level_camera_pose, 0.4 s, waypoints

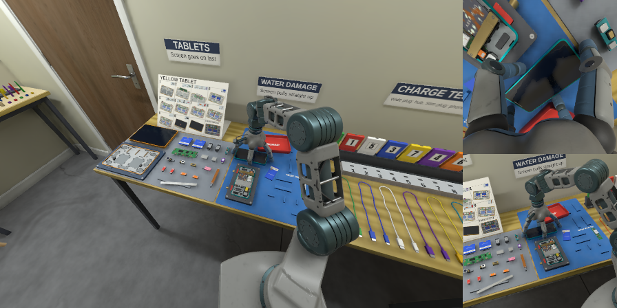R 104 613 584, 0 100 0, 29 0 96, 79, tips 0 -47 157, 99 0 155, 0 50 157, -98 0 155. Base. Camera 632, 0 72 70, 100 0 0
R526653396500600500529500596079t500500500i500500500m500500500r500500500 B500500500

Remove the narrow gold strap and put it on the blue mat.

R526646396500600500529500596079t500498500i523500484m500499500r476500484
